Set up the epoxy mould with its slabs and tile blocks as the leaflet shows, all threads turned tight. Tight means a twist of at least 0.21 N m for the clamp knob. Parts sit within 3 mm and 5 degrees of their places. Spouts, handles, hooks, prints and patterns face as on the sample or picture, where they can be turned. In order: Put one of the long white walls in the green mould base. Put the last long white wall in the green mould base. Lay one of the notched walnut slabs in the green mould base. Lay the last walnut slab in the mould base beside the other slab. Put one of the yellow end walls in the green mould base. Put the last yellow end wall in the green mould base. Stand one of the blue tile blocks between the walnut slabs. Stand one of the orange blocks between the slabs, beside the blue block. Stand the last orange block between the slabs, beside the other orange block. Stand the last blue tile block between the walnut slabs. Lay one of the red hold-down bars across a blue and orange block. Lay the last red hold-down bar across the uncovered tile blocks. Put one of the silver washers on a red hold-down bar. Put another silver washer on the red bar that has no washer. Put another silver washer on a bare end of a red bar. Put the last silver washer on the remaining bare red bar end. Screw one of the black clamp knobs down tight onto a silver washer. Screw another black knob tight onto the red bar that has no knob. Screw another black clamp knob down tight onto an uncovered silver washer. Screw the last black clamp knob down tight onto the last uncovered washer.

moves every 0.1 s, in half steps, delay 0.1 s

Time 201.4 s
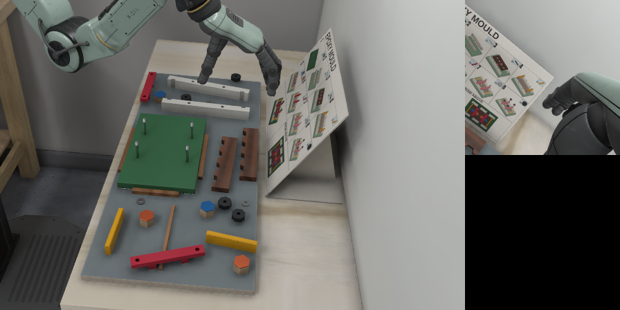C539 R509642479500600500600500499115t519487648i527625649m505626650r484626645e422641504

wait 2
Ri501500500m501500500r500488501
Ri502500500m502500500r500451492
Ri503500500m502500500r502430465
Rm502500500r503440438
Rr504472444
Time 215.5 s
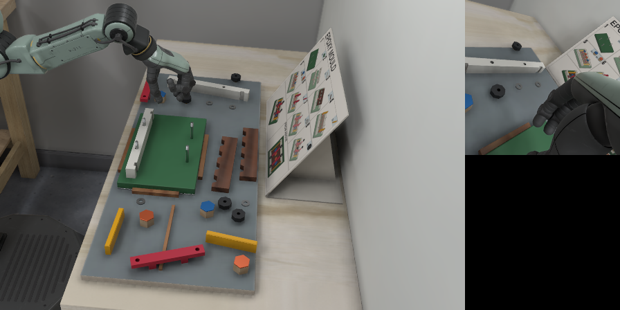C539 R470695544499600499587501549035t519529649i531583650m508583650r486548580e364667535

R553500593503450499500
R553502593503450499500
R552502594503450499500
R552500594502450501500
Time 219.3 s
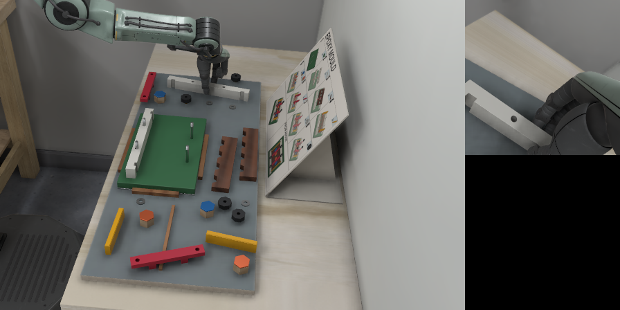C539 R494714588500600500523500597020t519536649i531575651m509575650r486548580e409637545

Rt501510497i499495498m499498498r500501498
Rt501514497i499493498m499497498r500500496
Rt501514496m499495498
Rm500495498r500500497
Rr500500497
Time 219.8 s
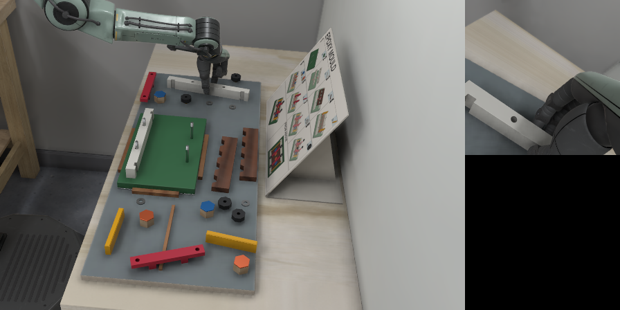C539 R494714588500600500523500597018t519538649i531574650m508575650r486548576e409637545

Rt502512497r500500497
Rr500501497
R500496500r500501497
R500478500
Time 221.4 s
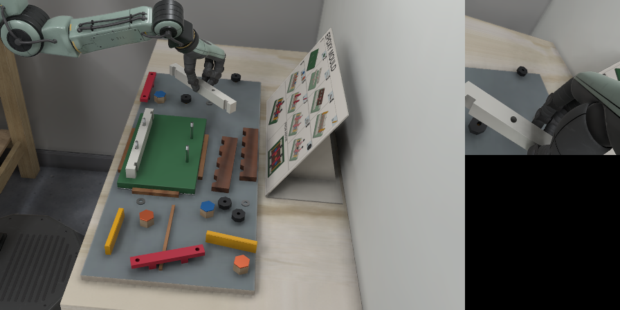C539 R489693552500600501578499563018t519538649i531574651m508575650r486551567e384651534

R487500403498550499500
R488500406498550499500
R488500406497550501500
R488500408497548501500
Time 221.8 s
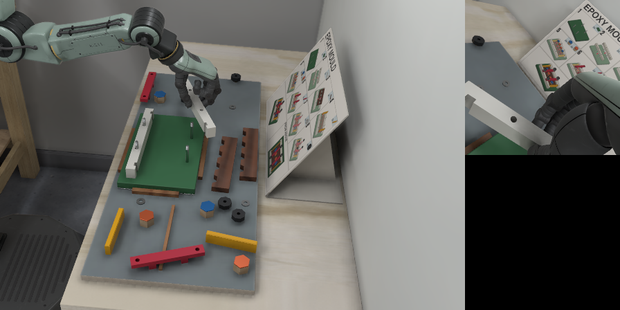C539 R487693531500600501596500529018t519538649i531574651m508575650r486551567e376653532

R490500413498546499500
R493502433498536499500
R495506457497522501500
R497504480497510501500
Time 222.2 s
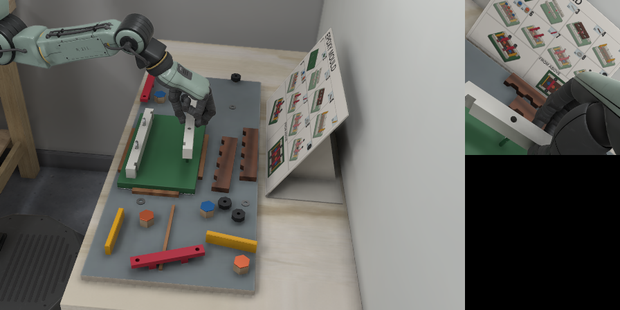C539 R484693513500600501600500496018t519538649i531574651m508575650r486551567e372654530

R500502494498504499500i498492497r500501500
hold
R500498500
hold
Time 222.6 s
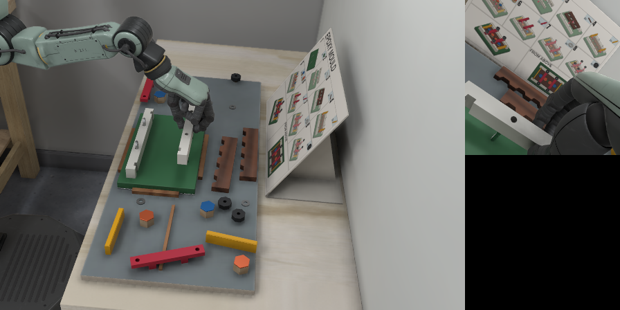C539 R484694510500600500600500490018t519538649i531574650m508575650r486552567e372654530

hold
R502504501499500502500
R503510503499498504500
R501514503
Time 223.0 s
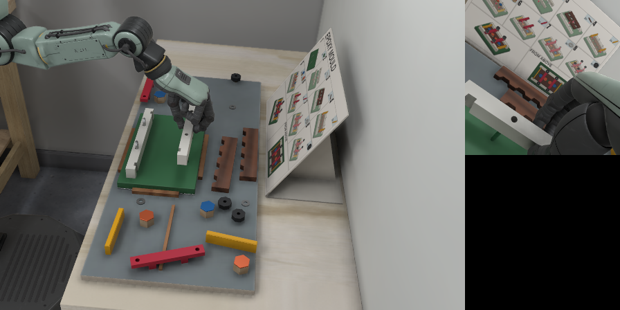C539 R484695510499600500600501491018t519538649i530574650m508575650r486552567e373654530

R500514500
hold
hold
R500498500
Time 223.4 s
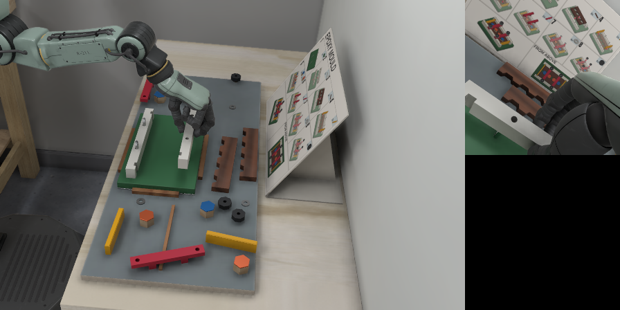C539 R484698510498600499600502491018t519538649i530574650m508575650r486552567e373654530

hold
hold
R502500501500500504500
R506502500501500509500
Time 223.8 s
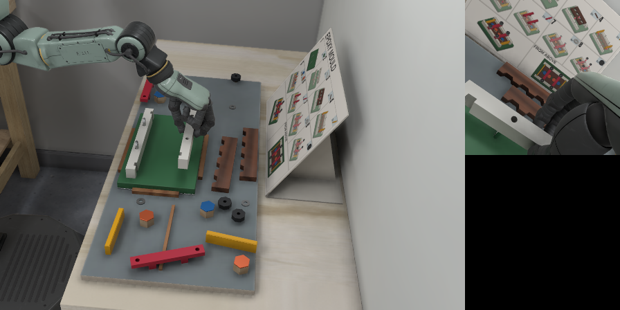C539 R484698510497600499600503491018t519538649i530574650m508575650r486552567e374654530

R504506500
R502512501
R497510501500500494500
R496504500498500489500
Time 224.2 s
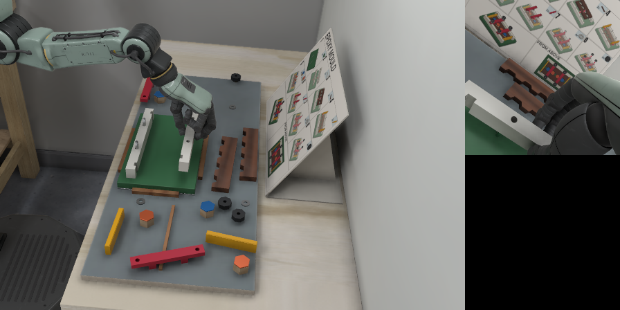C539 R485700511495600500600505491018t519537649i530574650m508574649r486552567e375653530

R496502500
hold
R500498500
hold
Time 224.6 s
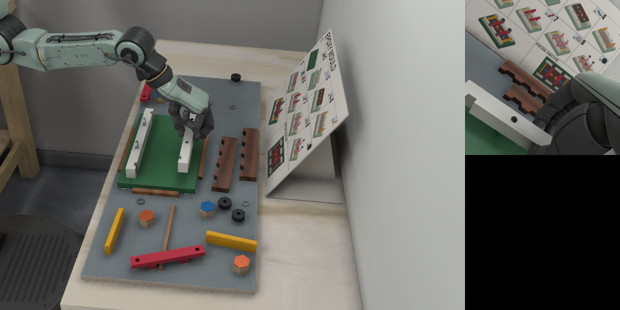C539 R484701511499600499600501491018t519537649i530574650m508575649r486552567e372654531

R500500500
R500512500
R500524500
R501528498
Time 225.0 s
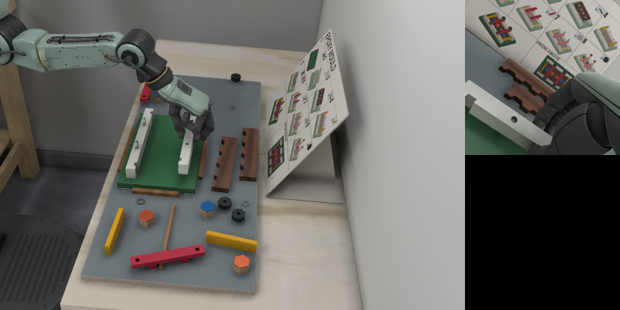C539 R485703511499600499600501491018t519537649i530574650m508575649r486552567e372654531

R501528498
R500522500500500500500t501513496i500493498
R500516500t500510498i500495499m500497499
Rt500503500i500498500m500499500
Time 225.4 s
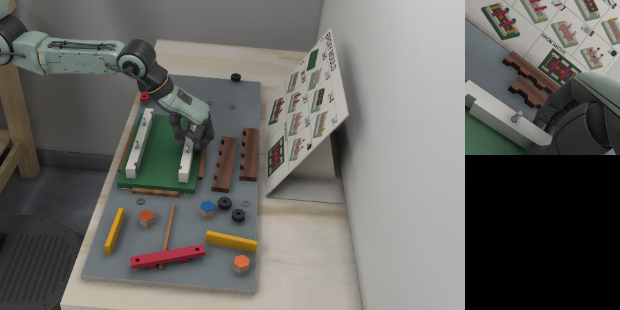C539 R485709510499600499600501492018t519537649i531574650m508575649r486552567e372654531

R500500500t500499500i499500500m500501500
Ri499501500
Rt500499500m500501500
Ri500501500m500501500
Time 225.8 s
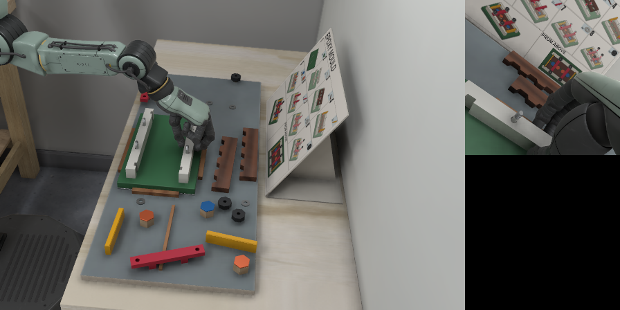C539 R485709510499600499600501491021t519535649i530575650m508576650r486552567e372654531

Rt500497500i500503500m500503500
Rt500494499i500507499m500506500r500498503
Rt501495499r500497507
Ri500504500r500497508
Rt501500500r500498508
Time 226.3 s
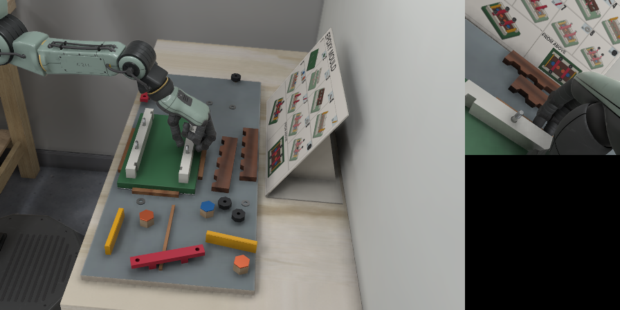C539 R485709510499600499600501491031t519530649i530581650m508581650r486550570e372654531

R500496500t500501500r500500506
R500480500
R501460498t500498500i500502500m500502500r500500502
R508440490t500495500i500505500m500505500
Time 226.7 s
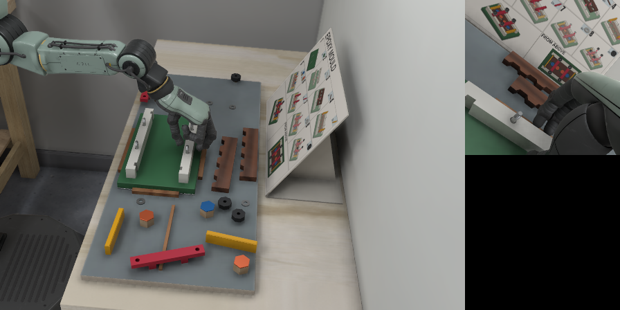C539 R485707510499600499600501491033t520530649i530582650m508582650r486549579e372654531

R520432475t500492500i500508500m500508500
R539456453502502501500
R558484432502504501500
R565500424
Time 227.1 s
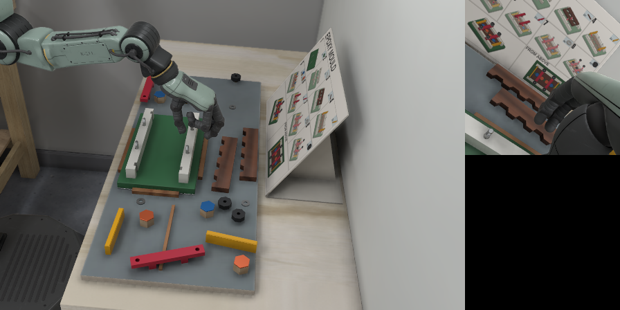C539 R491695503499600500600501490048t520523649i530590650m508590650r486548580e382651526

R563506423501504498500
R552524436
R540542451499502497500
R521550472499502497500
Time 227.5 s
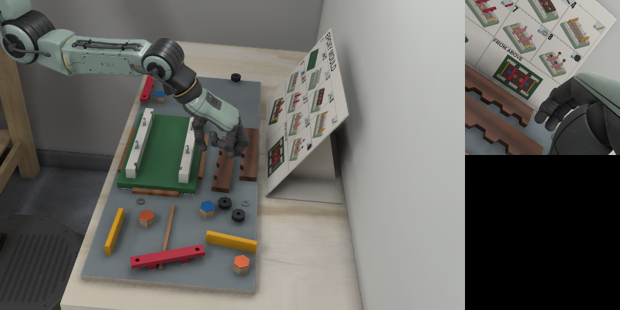C539 R503697489499600501599501489049t520523648i530590650m508590650r486548580e393645519

R508544490
R500526500
hold
hold
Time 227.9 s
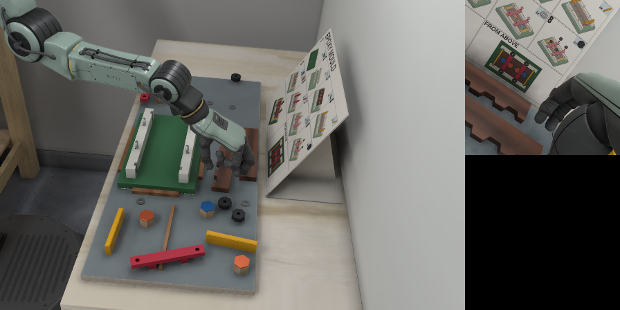C539 R506706485500600501599500488049t520523648i530590650m508590650r486548580e396643517

R500500500
R502504501
R502518501
R502536501
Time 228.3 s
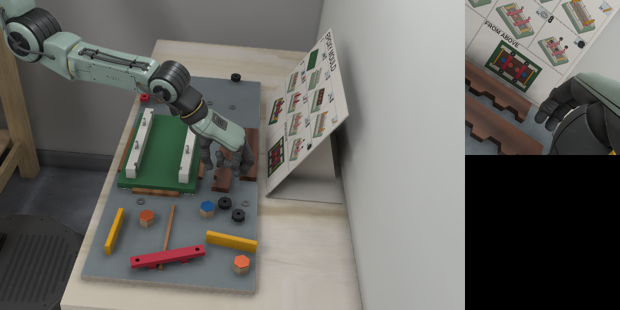C539 R506706485500600500599500488049t520523648i530590650m508590650r486548580e396643517

R502542501
R502538501t500502500i500498500m500498500
R500526500t500506500i500495500m500495500
R500514500i500494500
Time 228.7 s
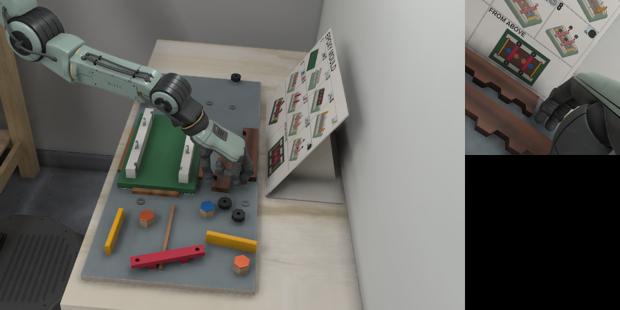C539 R507714485500600500599500488048t520523648i530590650m508590650r486548580e398642516

Ri500494500m500495500
Rt500503500i500494500m500495500
Rt500503500i500494500m500495500
Rt500503500i500494500m500495500
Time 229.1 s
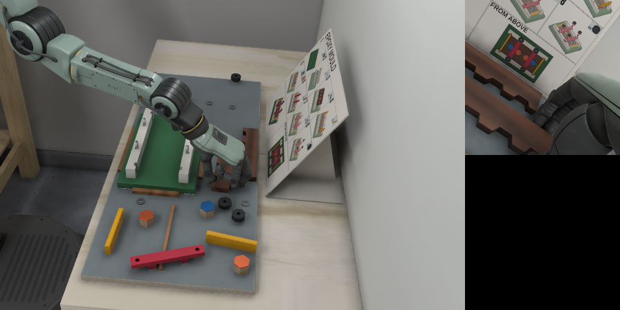C539 R507716485500600500599500488036t520528649i530582650m508583650r486548580e398642516

Rt500504500i500499500m500495500
Rt500499500m500495500
Rt500504499i500496499m500498499
Rt501513497i499491498m499495498r500500497
